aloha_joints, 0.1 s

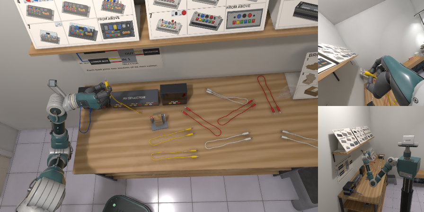R joints 36 22 64 126 -94 -65 85, 28 -619 540, -41 -89 -21, -89 33 33, 0, tips 18 35 106, 20 55 107, 6 45 63, -10 43 56, -22 42 51. Torso joints 856. Base. Camera -384 -316 1276, 24 -35 -91, -92 -37 -10
[0.631, 0.387, 1.116, 2.202, -1.633, -1.133, 1.490, 0.00, 0.018, 0.035, 0.106, 0.020, 0.055, 0.107, 0.006, 0.045, 0.063, -0.010, 0.043, 0.056, -0.022, 0.042, 0.051, 0.856, 0.000, 0.000, 0.000]

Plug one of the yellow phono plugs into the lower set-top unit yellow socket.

[0.679, 0.334, 1.079, 2.191, -1.655, -1.189, 1.500, 0.00, 0.020, 0.046, 0.100, 0.021, 0.045, 0.100, 0.006, 0.045, 0.063, -0.011, 0.042, 0.056, -0.021, 0.041, 0.052, 0.856, 0.000, 0.000, 0.000]
